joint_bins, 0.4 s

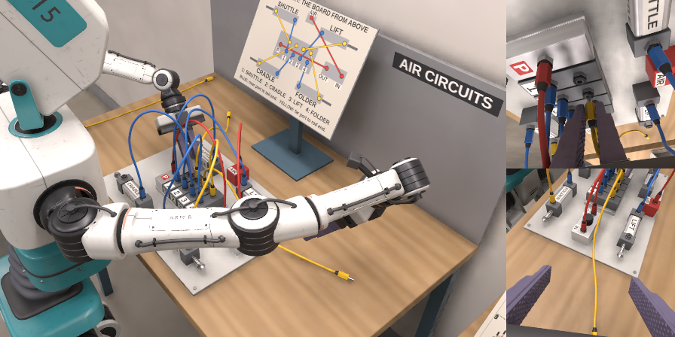R joints 95 41 -90 28 125 -115 -114, 522 -364 192, -23 60 -77, 94 35 0, 110. L joints 87 47 -95 101 119 -55 -55, 444 56 91, -8 -65 -76, 99 -12 0, 14. Torso joints 386. Base. Camera -70 -924 1000, 45 62 -64, 81 -59 0

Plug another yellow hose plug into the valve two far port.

128 128 128 127 128 128 128 219 130 128 124 128 130 131 126 1 128 128 128 128
